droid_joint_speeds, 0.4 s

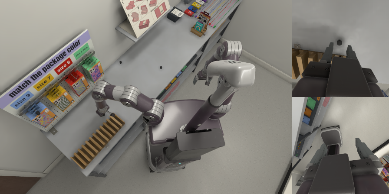R joints 8 19 33 116 0 11 -8, 345 -227 215, 0 0 -100, 0 -100 0, 94. L joints 66 56 32 86 -43 -6 22, 231 540 51, 13 13 -98, 70 -72 0, 44. Torso joints 822. Base. Camera -292 293 1435, 41 -7 -91, -11 -99 2

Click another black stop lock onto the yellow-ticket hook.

[0.00, 0.00, 0.00, 0.00, 0.00, 0.00, 0.00, 0.00, 0.01, 0.03, 0.00, -0.03, 0.00, 0.00, 0.00, 0.53, 0.000, 0.000, 0.000, 0.000]
